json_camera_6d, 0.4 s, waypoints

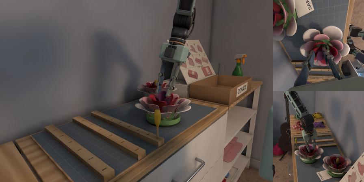R 113 -5 726, -24 96 15, 79 28 -54, 33. Base. Camera 1108, -3 -97 -25
{"arm": {"position": [0.113, -0.005, 0.726], "rotation": [0.559, 0.006, 0.829, 0.794, 0.284, -0.537], "gripper": 0.033}, "base": [0.000, 0.000, 0.000]}

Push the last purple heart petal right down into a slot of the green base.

{"arm": {"position": [0.117, 0.005, 0.722], "rotation": [0.550, -0.028, 0.834, 0.791, 0.337, -0.511], "gripper": 0.033}, "base": [0.000, 0.000, 0.000]}
